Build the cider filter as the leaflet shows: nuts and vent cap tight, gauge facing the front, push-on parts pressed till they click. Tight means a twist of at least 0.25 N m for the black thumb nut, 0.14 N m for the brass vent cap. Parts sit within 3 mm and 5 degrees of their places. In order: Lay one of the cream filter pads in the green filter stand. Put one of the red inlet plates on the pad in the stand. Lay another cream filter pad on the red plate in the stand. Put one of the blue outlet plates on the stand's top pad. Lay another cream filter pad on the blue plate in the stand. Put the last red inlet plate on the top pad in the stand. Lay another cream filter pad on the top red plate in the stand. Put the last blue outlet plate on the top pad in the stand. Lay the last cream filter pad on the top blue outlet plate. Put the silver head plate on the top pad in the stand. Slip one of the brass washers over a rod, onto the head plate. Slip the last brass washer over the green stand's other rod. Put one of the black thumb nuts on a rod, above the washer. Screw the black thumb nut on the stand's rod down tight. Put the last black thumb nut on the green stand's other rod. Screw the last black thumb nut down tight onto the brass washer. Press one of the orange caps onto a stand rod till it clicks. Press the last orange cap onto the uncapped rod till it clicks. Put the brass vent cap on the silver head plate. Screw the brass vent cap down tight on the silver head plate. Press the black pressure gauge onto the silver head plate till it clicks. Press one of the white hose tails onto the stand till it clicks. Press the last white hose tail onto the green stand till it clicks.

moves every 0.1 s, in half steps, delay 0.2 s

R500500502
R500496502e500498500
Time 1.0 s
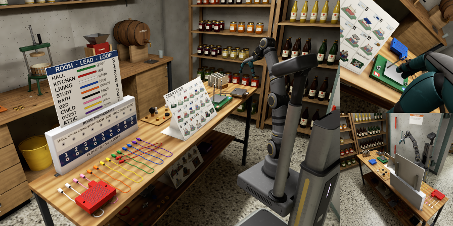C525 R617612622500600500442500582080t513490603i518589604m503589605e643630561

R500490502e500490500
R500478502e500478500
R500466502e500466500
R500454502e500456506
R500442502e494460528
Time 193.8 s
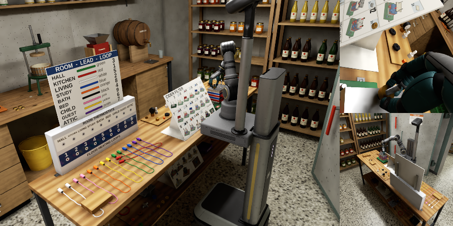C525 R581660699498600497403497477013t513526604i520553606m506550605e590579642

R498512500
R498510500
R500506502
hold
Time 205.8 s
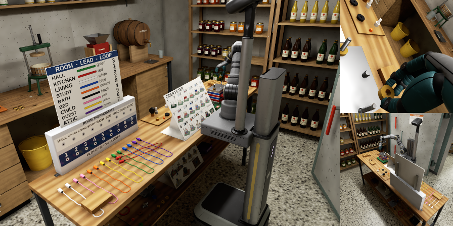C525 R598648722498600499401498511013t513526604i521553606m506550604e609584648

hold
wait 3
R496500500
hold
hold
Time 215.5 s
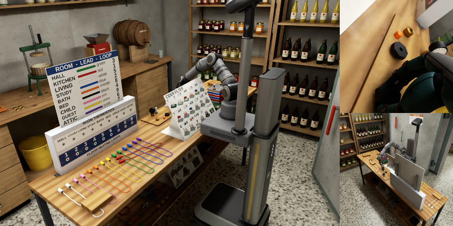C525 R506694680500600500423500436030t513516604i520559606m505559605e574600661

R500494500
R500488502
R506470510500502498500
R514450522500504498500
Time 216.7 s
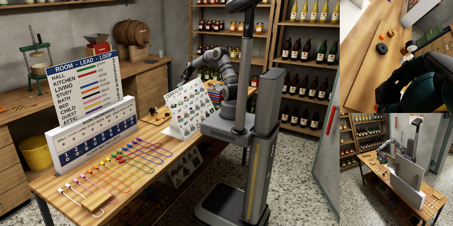C525 R524668695500600501417501444029t512516604i521559606m505558605e586588654

R638432521498508500500
R644440514500508498500
R648450502500510498500
R648460496500510498500
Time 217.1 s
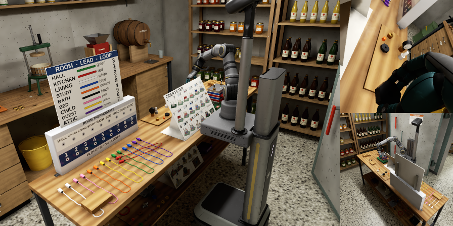C525 R546655701500600500414500448029t512516604i521559606m505558605e594582647

R640474487498508498500
R626484483498508498500
R594496485
R564502487
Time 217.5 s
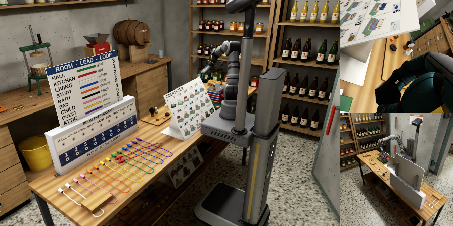C525 R570648701501600501412501453029t512516604i521559606m505558605e600578641

R532504494500502500500
R514502498
hold
hold
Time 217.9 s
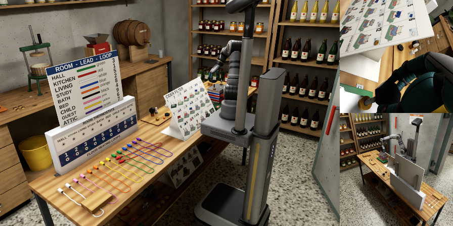C525 R581648699501600500411501455029t512516604i521559606m505558605e601577639

hold
hold
R498500500
hold
R496500500
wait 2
Rt502517496i498490497m500492498
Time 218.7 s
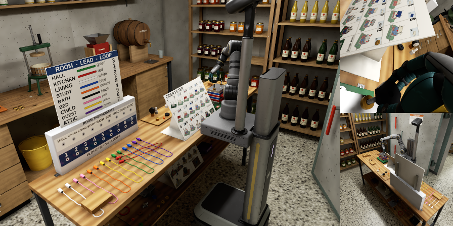C525 R581648699501600500410501455029t512516604i521559606m505558605e601577639

R500504502498500500500
R498506502
R498510502496500500500
R498512500
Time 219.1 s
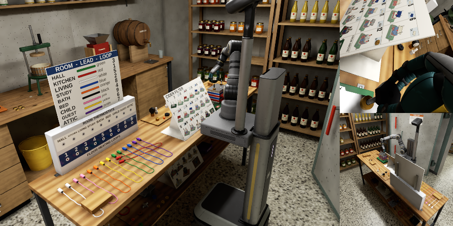C525 R581649699501600500410500455029t513516604i520558605m505558605e602578639

R498514500
R498514500
R498514500
R498514500
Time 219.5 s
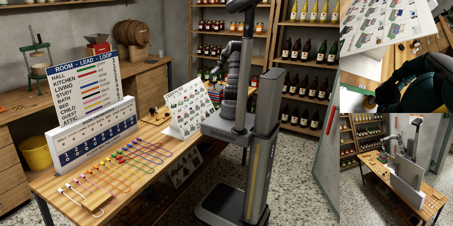C525 R581651699501600498410500456029t513516604i520558605m505558605e602578640

R500514502
R500514502
R500514502
R498514500
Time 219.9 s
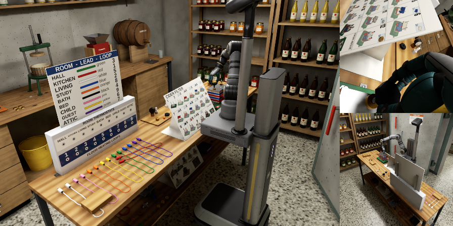C525 R581653699501600498410500455029t513516604i520558605m505558605e602579641

R498514500
R498514502
R498514502
R498514502
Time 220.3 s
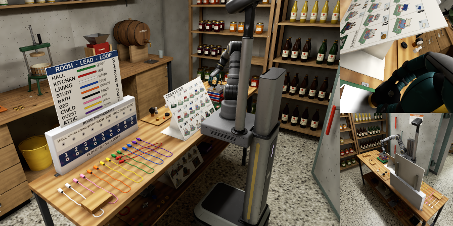C525 R581656698501600498410500455029t513516604i520558605m505558605e602579642

R498514500
R498512502
R500510502
hold
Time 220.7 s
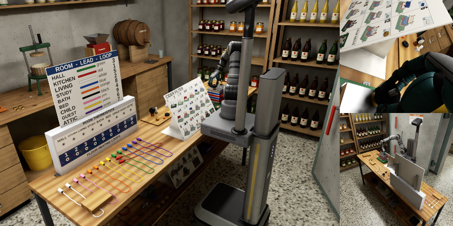C525 R581658698501600498410500456029t513516604i520558605m505558605e602579643

R498500502
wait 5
Rt500511498i499495499m500495499
Rt500502500i500499500m500499500
Rt500499500i500501500m500501500
Rt500499500i500501500m500502500
Rt500498500i500502500m500502500
Rt500498500i500503500m500503500
Rt500493500i500508500m500509500
